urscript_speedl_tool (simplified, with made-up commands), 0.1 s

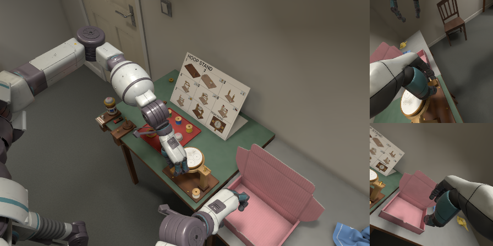R 111 841 369, 31 94 15, 70 -33 64, 56, tips 21 20 153, 30 96 155, 6 96 154. L -67 993 630, -1 100 -1, -69 0 72, 16, tips 21 -39 153, 33 -75 154, 9 -75 154. Base. Camera 1164, -2 75 66, 100 3 0

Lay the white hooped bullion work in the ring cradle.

right: speedl(in_tool([0.000, 0.000, 0.000, 0.00, 0.00, 0.00]), a=5)
right: rq_move(136)
right: set_thumb([0.000, 0.000, 0.000])
right: set_index([0.000, 0.000, 0.000])
right: set_middle([0.000, 0.000, 0.000])
left: speedl(in_tool([0.001, 0.000, 0.023, 0.00, 0.00, 0.00]), a=5)
left: rq_move(253)
left: set_thumb([0.000, 0.000, 0.000])
left: set_index([0.000, 0.000, 0.000])
left: set_middle([0.000, 0.000, 0.000])
set_base([0.000, 0.000, 0.00])
